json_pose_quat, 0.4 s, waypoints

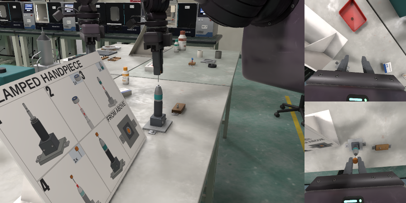R 445 91 196, -5 -3 -100, 55 -83 0, 14. L 583 255 216, 0 1 -100, 96 -27 0, 40. Base. Camera -209 601 395, 75 -56 -34, -60 -80 1
{"right": {"position": [0.445, 0.091, 0.196], "rotation": [0.008, 0.957, 0.290, -0.028], "gripper": 0.014}, "left": {"position": [0.583, 0.255, 0.216], "rotation": [0.002, -0.797, -0.604, -0.002], "gripper": 0.040}, "base": [0.000, 0.000, 0.000]}

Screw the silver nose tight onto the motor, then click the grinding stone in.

{"right": {"position": [0.445, 0.090, 0.195], "gripper": 0.000}, "left": {"position": [0.584, 0.254, 0.215], "rotation": [0.002, -0.797, -0.604, -0.001]}}
